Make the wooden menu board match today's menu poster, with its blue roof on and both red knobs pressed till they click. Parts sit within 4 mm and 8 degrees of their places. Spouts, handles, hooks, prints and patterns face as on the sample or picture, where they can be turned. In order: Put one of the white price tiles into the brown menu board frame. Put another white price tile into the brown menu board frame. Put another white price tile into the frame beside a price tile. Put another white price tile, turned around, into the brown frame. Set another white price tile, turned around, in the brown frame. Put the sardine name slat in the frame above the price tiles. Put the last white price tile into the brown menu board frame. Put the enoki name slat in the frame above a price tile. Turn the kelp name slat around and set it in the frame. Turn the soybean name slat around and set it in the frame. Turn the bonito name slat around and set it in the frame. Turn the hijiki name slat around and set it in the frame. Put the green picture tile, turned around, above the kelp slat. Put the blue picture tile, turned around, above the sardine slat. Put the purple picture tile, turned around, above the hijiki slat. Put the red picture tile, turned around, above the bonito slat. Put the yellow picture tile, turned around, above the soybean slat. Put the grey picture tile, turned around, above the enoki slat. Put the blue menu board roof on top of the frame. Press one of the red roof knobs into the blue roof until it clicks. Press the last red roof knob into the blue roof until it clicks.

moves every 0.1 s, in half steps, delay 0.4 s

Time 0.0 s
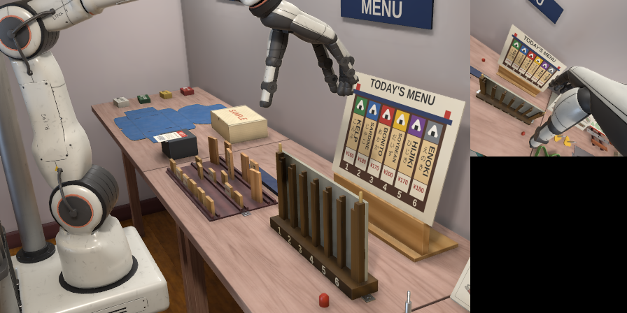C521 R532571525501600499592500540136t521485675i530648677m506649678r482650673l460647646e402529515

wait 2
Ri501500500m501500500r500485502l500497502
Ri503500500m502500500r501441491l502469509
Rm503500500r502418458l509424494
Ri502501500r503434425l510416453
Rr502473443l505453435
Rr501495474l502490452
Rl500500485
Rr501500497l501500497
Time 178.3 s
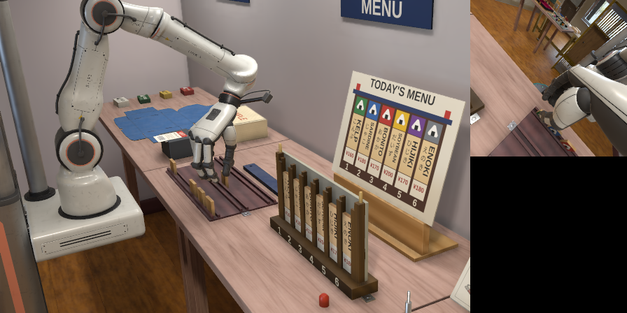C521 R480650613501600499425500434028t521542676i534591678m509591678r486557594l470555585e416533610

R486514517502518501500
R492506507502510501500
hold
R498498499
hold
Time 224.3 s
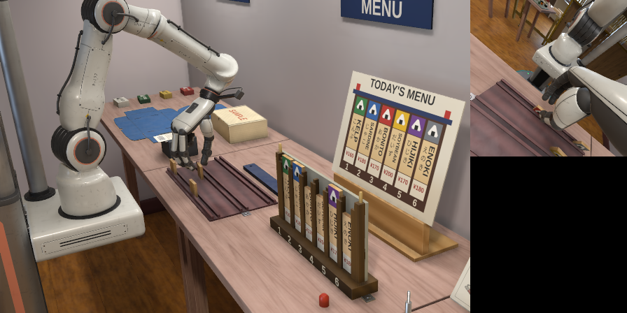C521 R461654651502600498414501448027t522542676i534590678m509591678r486557594l469556585e416535620

R500500500
Ri500499500m500499500
R497512489t500501500i499500500
R493530480502500501500t500505499i499498499m500497499r500500498l501500498
R491540479t500502500i500498500m500498500r500499500l501500500
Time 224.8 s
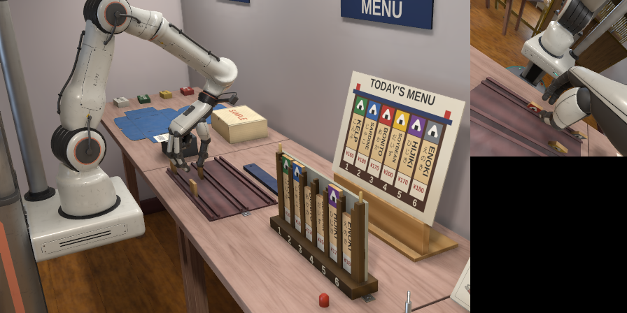C521 R458657655501600499409501458027t521542676i534590678m509591678r486557594l469556585e417536621

R494542483t500502500i500499500m500499500r500500499l501500500
R499540490t500498501i500502501r500500501l500500501
R499536497t500499500i500501500m500499500
R498524499t500505499i500497499m500497499r500500498l500500498
R499510497t500503500i500496500m500497500r500500501l500499500
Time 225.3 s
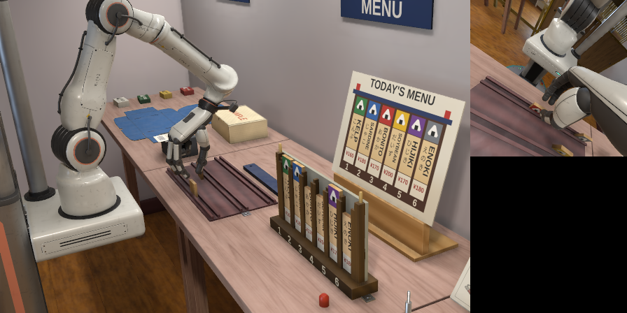C521 R457663652500600500409500458022t522545676i533588677m509588677r486557593l470556584e418536622

R499502497t500503501m500496501r500500501l500500501
Rt500502501i500497501m500497501
Rt500504500i500496500m500495500
Rt500505500i500495500m500494500
Rt500505500i500495500m500495500
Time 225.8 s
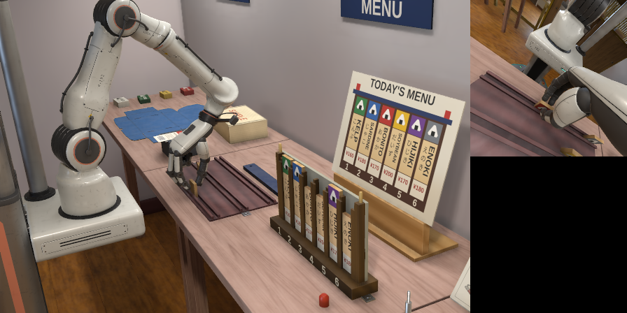C521 R457671651500600500409500458017t522548676i533587677m509586677r486557593l470555583e422538624

R498498499500502500500t499500500i500495500m500499500
R498490499t500503499i500499499m500498499
R501470498500500500500t500509497i499497499m500495498r500500498l501500498
R507452492500492500500t501515495i499496498m499493497r500500496l501500496
R515444481500480500500t502516495i499493498m499492497r500500496
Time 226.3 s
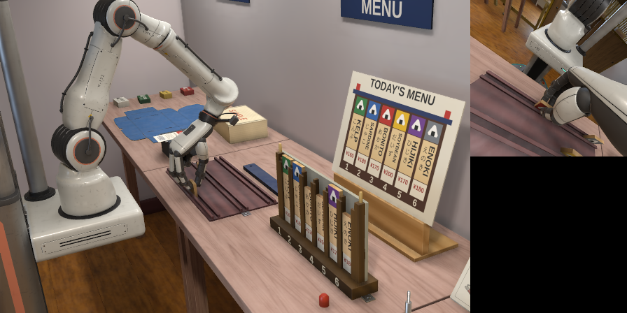C521 R457671651500600500409500458008t522551677i533581678m509579679r486557594l470556585e422538624

R523446471500470500500i499493497m499492496r500500496l501501496
R528456465500464500500r500500496l501501496
R529464464499462502500r500500496
R529466464497462501500r500501496l500501497
R529466464498464499500t501515495r500501496l500501497
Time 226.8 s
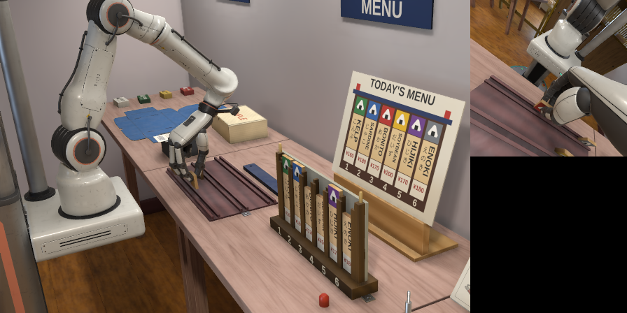C521 R458662649500600501412501452005t522553676i533580678m509579678r486557590l470556581e418536621

R529466464498462499500
R529466464497462498500r499501497l500501497
R531466465497462498500
R529468464498462499500r499502498l500501498
R529468464497462501500
